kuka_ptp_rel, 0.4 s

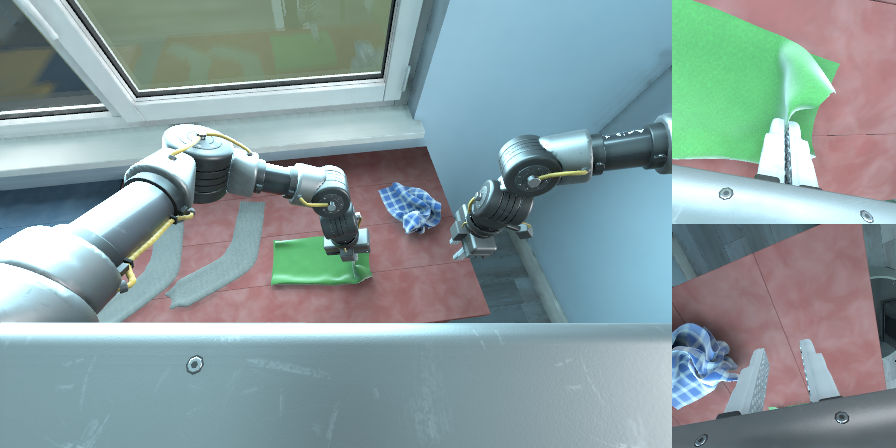R joints 88 43 -124 121 -58 -19 72, 389 -300 923, 0 1 -100, -100 0 0, 32. L joints 68 -1 -111 84 -55 -19 -9, 404 -46 832, 0 -20 -98, -1 -98 20, 3. Torso joints 873. Base. Head 0 61. Camera 116 1 1550, 48 0 -88, 0 -100 0

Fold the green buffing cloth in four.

R: PTP_REL {A1 0.08, A2 -0.31, A3 0.03, A4 0.20, A5 -0.23, A6 -0.08, A7 0.54}
L: PTP_REL {A1 -3.49, A2 19.02, A3 1.55, A4 12.13, A5 18.84, A6 1.10, A7 -16.01}
L: GRIP(1.2)
